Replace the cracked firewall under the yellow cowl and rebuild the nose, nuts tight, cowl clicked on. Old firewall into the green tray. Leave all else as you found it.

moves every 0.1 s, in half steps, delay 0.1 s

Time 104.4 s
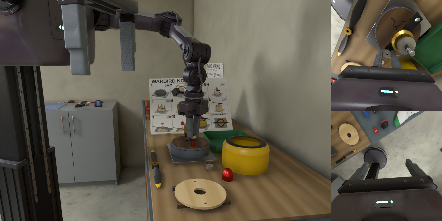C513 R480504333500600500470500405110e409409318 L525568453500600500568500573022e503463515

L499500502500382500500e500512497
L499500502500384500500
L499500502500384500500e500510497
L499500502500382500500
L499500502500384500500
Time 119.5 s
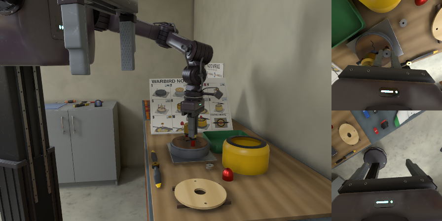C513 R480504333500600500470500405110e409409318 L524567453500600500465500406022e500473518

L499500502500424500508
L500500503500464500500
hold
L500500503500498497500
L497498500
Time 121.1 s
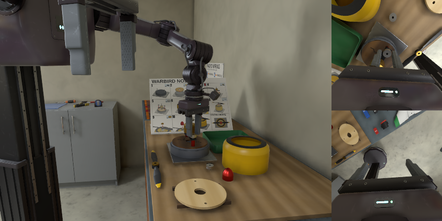C513 R480504333500600500470500405110e409409318 L525567453500600500415500448030e501471517

L499498502500616500500e508482491
L499498502500616500500
L499498502500618500500
L499500502500618500500e507480492
L497498500500616500500
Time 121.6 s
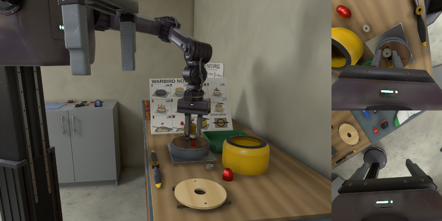C513 R480504333500600500470500405110e409409318 L525567453500600500410500544030e502467516

L497498500500616500500
L499498502500616500500
L499498502500616500500e506480490
L499500502499616502500
L499500502499616502500
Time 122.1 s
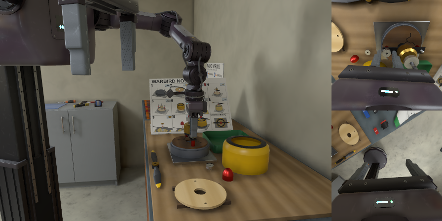C513 R480504333500600500470500405110e409409318 L525567453500600501510499600030e504462514

L496498502498618499500e509478487
L497498500498618499500
L499498502500616500500
L499498502500616500500e504492493
L497498500500616500500
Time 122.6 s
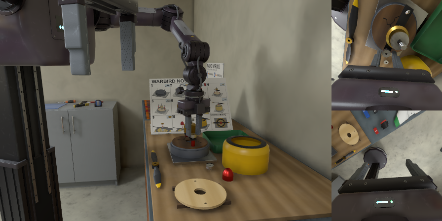C513 R480504333500600500470500405110e409409318 L525567453500600500593500536030e505456512

L497500503500616500500e501504498
L499502502500616500500
L499502502500616500500
L499498502500610500480
L497498500500574500500
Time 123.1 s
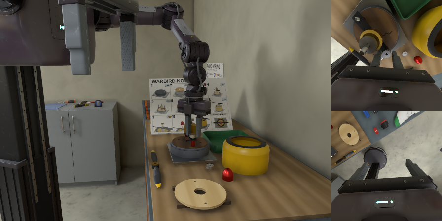C513 R480504333500600500470500405110e409409318 L525567453500600500574500433030e505455510

L497498500500536500500
hold
hold
L499500502500500500500
hold
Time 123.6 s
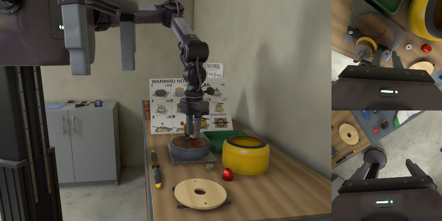C513 R480504333500600500470500405110e409409318 L525567453500600500555500416030e506453509

hold
hold
hold
L499498502500452500500
L499498502500402500500
L499498502500384500500
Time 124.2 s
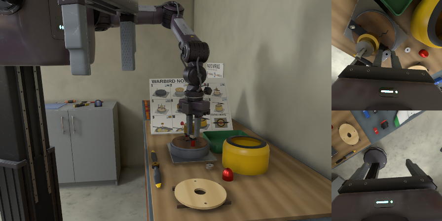C513 R480504333500600500470500405110e409409318 L525567453500600500574500432024e505454510

L499498502498384499500
L499498502500384500500e498520506
L500498500500384500500
L500498500500384500500
L500498500500384500500
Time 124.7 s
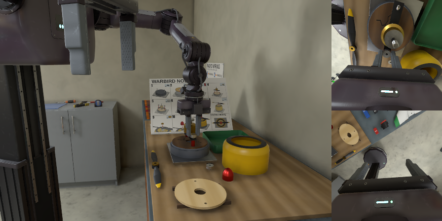C513 R480504333500600500470500405110e410409318 L524567453500600500594500535024e504460513

L500498500501384498500e499516502
L500498500501384498500
L500498500500384500500
L502498501501384498500
L502498501501384498500e498514499
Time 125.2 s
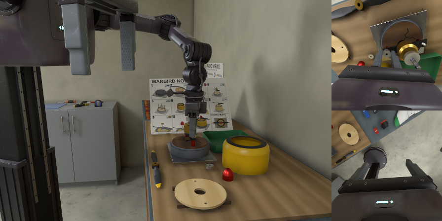C513 R480504333500600500470500405110e409409318 L524567453499600500511500599024e503465516

L502498501501382498500
L502498501501382498500
L500498503501384498500
L500498503501384498500
L500498503501384498500e498512499
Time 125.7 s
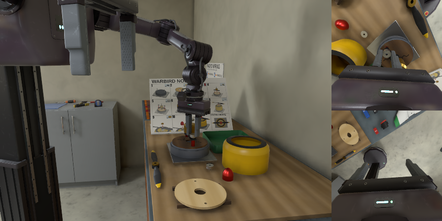C513 R480504333500600500470500405110e409409318 L524567453500600500416500554024e501470517

L500498503500384500500
L500498503500384500500
L500498503500384500500
L499498502500384500500e504494495
L499498502500384500500
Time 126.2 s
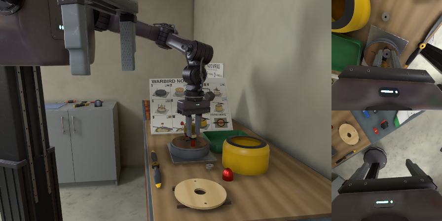C513 R480504333500600500470500405110e409409318 L525567453500600500414500450024e499475518

L499498502500384500500
L499498502500384500500e500512494
L497498503500390500510
L499498502500426500506
L499498502500464500500
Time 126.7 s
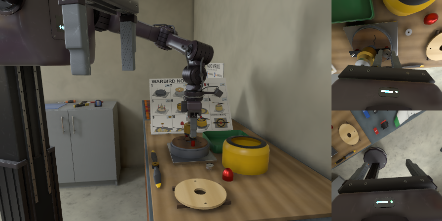C513 R480504333500600500470500405110e409409318 L525567453500600500500500400024e499475518

L499498502500488500500
L496500502
hold
L497500500500500500500
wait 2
L499496502500550500500
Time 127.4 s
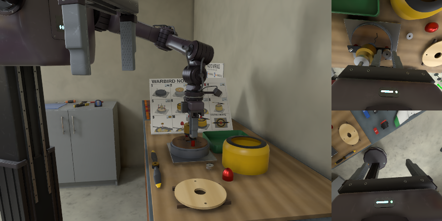C513 R480504333500600500470500405110e409409318 L525567453500600500510500400030e499476518

L499496502500598500500e507484495
L499496502500614500500
L497498500500614500500
L497498500500614500500
L497498500500616500500e508482494
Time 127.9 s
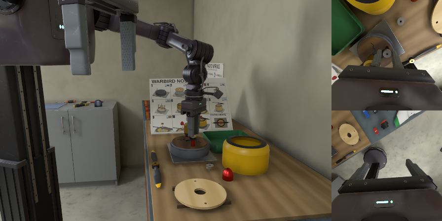C513 R480504333500600500470500405110e409409318 L525567453500600500435500424030e500473518

L497498500500616500500
L499498502500614500500
L499500502500614500500
L497500500500616500500e507484492
L496498502500616500500
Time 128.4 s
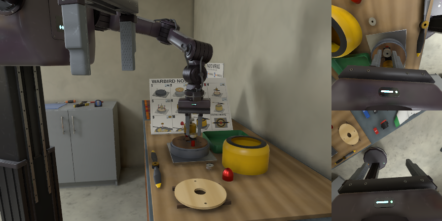C513 R480504333500600500470500405110e409409318 L525567453500600500402500522030e501469517

L499498502500614500500
L499500502500614500500e507482492
L499500502500614500500
L497500500499616502500
L499500502500608500480e506482490
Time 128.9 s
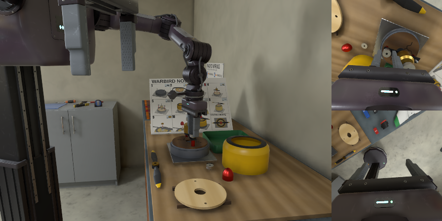C513 R480504333500600500470500405110e409409318 L525567453500600500475500597030e503465515

L499498502498572499500
L499498502498536499500
hold
L499498502500502500500
hold
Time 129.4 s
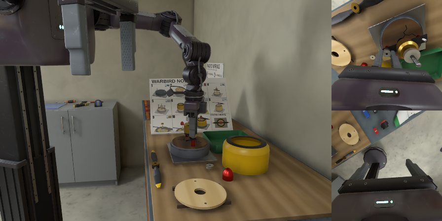C513 R480504333500600500470500405110e409409318 L525567453500600500532500595022e503462515

hold
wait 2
L499498502500452500500
L499498502500402500500
L499498502500386500500e497516503
L499498502500386500500
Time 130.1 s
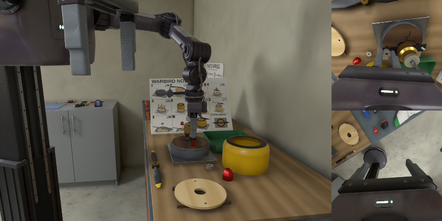C513 R480504333500600500470500405110e409409318 L525567453500600500496500600022e503464515

L499498502500384500500
L499498502500384500500
L499496502500384500500e498512499
L499496502500386500500
L499496502500386500500
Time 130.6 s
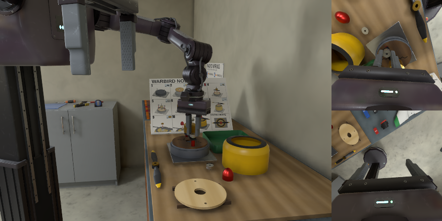C513 R480504333500600500470500405110e409409318 L525567453500600500410500543022e502468517

L499496502500384500500
L500496500500384500500e498512499
L500496500500384500500
L500496500500384500500
L499496502500386500500e501504496
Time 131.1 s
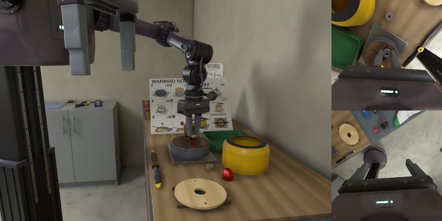C513 R480504333500600500470500405110e409409318 L525567453500600500420500439022e500472518

L499498502501386498500e505492494
L500498500501392498500
L500496500500426500500
L499496502498464499500
L499496502498488499500
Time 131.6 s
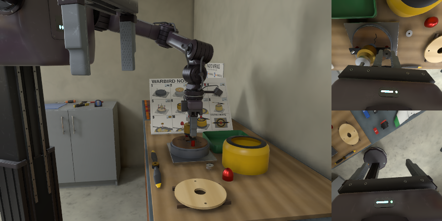C513 R480504333500600500470500405110e409409318 L525566453500600500500500400022e500473518

hold
hold
hold
L499486502
L499470502
